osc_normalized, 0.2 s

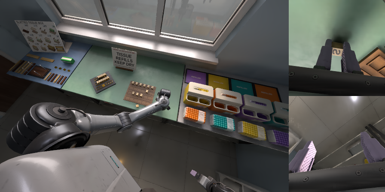R 280 -369 887, 0 0 -100, 0 100 0, 94. L 512 146 824, 0 0 -100, -84 54 0, 23. Base. Head 45 66. Camera 202 42 1653, 29 29 -91, 71 -71 0

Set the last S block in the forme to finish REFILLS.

[0.000, 0.000, 0.000, 0.000, 0.000, 0.000, -1.00, 0.001, 0.003, 0.033, 0.000, 0.000, 0.000, 1.00, 0.000, 0.000, 0.000, 0.000, 0.000]
